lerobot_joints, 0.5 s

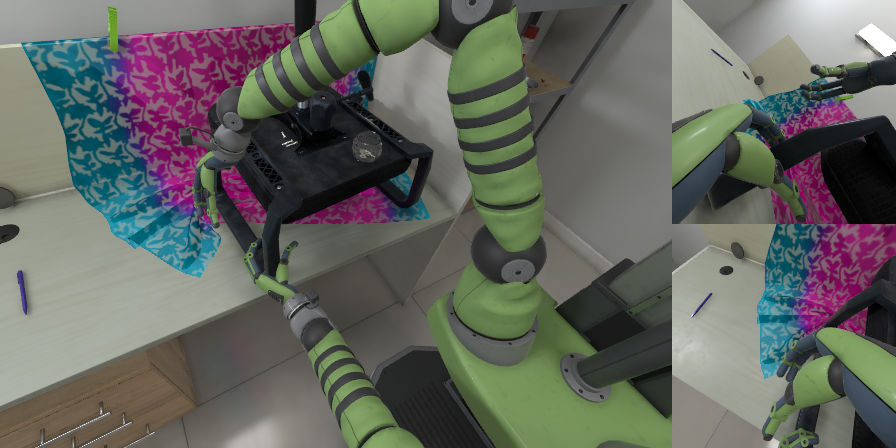R joints 37 12 -7 104 -15 29 55, 502 -630 249, 29 43 -86, 15 -90 -40, 60, tips 15 3 145, 24 78 144, 6 79 144. L joints -28 103 41 69 -49 -35 63, 375 -570 139, -46 -89 0, -89 46 0, 70, tips 15 2 145, 23 -84 144, 6 -83 144. Torso joints 471. Camera 537 -124 785, -39 -52 -76, -87 49 11
{"right_j1.pos": 37.0, "right_j2.pos": 11.9, "right_j3.pos": -7.1, "right_j4.pos": 103.9, "right_j5.pos": -15.1, "right_j6.pos": 28.9, "right_j7.pos": 55.5, "right_grip.pos": 51, "right_thumb_x.pos": 14.9, "right_thumb_y.pos": 3.2, "right_thumb_z.pos": 145.4, "right_index_x.pos": 23.5, "right_index_y.pos": 77.9, "right_index_z.pos": 144.0, "right_middle_x.pos": 6.2, "right_middle_y.pos": 78.5, "right_middle_z.pos": 143.6, "left_j1.pos": -27.8, "left_j2.pos": 103.2, "left_j3.pos": 40.7, "left_j4.pos": 68.6, "left_j5.pos": -49.5, "left_j6.pos": -34.8, "left_j7.pos": 63.3, "left_grip.pos": 59, "left_thumb_x.pos": 14.8, "left_thumb_y.pos": 1.6, "left_thumb_z.pos": 144.6, "left_index_x.pos": 22.8, "left_index_y.pos": -83.6, "left_index_z.pos": 143.6, "left_middle_x.pos": 6.3, "left_middle_y.pos": -83.4, "left_middle_z.pos": 143.6, "t1.pos": 471.0}

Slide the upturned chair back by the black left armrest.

{"right_j1.pos": 21.4, "right_j2.pos": 30.3, "right_j3.pos": -21.2, "right_j4.pos": 89.9, "right_j5.pos": -44.1, "right_j6.pos": 35.6, "right_j7.pos": 83.6, "right_grip.pos": 51, "right_thumb_x.pos": 15.0, "right_thumb_y.pos": 2.7, "right_thumb_z.pos": 145.2, "right_index_x.pos": 23.5, "right_index_y.pos": 77.9, "right_index_z.pos": 143.9, "right_middle_x.pos": 6.1, "right_middle_y.pos": 78.3, "right_middle_z.pos": 143.5, "left_j1.pos": -27.8, "left_j2.pos": 103.1, "left_j3.pos": 40.7, "left_j4.pos": 68.7, "left_j5.pos": -49.5, "left_j6.pos": -34.8, "left_j7.pos": 63.3, "left_grip.pos": 59, "left_thumb_x.pos": 14.9, "left_thumb_y.pos": 1.2, "left_thumb_z.pos": 145.1, "left_index_x.pos": 23.0, "left_index_y.pos": -83.0, "left_index_z.pos": 143.7, "left_middle_x.pos": 6.3, "left_middle_y.pos": -83.0, "left_middle_z.pos": 144.0, "t1.pos": 470.7}
